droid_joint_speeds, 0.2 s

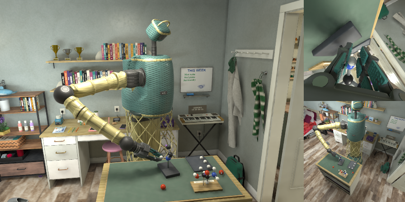R joints 83 75 54 120 152 21 -52, 519 -232 95, 16 83 -54, -56 52 65, 21. Torso joints 813. Camera 1572 -811 769, -86 44 -25, 46 89 -1

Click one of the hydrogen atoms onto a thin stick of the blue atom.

[-0.17, -0.01, 0.21, -0.01, -0.15, 0.01, 0.15, 1.00, -0.001]
